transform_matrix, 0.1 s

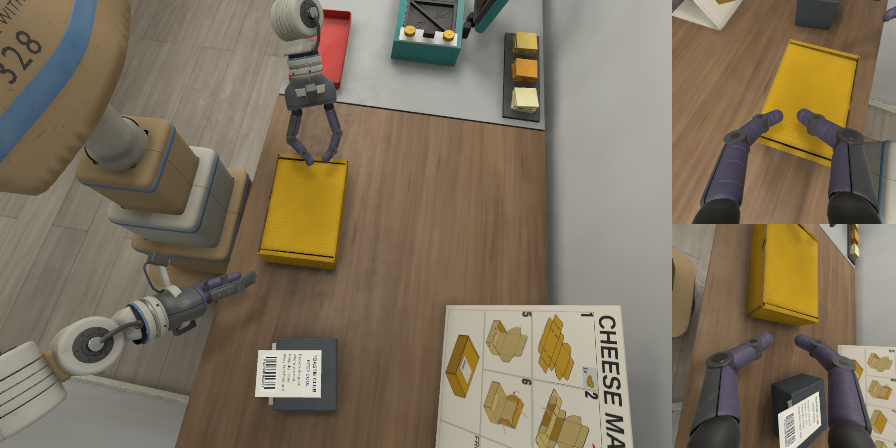R 375 -274 136, 50 55 -67, 80 0 60, 25, tips 0 -21 146, 0 20 147. L 480 -21 142, 22 -65 -73, -94 -34 2, 15, tips 0 23 146, 0 -9 147. Base. Camera 567 -358 724, -6 33 -94, 99 13 -2
right matrix: -0.329 0.801 0.499 0.375 0.835 0.001 0.550 -0.274 0.441 0.598 -0.669 0.136; gripper: 0.025; thumb: 0.000 -0.021 0.146; index: 0.000 0.020 0.147
left matrix: 0.264 -0.939 0.220 0.480 -0.676 -0.343 -0.652 -0.021 0.688 0.023 -0.725 0.142; gripper: 0.015; thumb: 0.000 0.023 0.146; index: 0.000 -0.009 0.147
base: 0.000 0.000 0.000

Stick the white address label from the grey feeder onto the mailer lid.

right matrix: -0.365 0.707 0.605 0.371 0.857 0.001 0.515 -0.332 0.364 0.707 -0.607 0.133; gripper: 0.026; thumb: 0.000 -0.022 0.146; index: 0.000 0.021 0.146
left matrix: 0.218 -0.957 0.189 0.482 -0.715 -0.289 -0.637 -0.025 0.664 0.004 -0.748 0.146; gripper: 0.008; thumb: 0.000 0.019 0.145; index: 0.000 -0.004 0.145
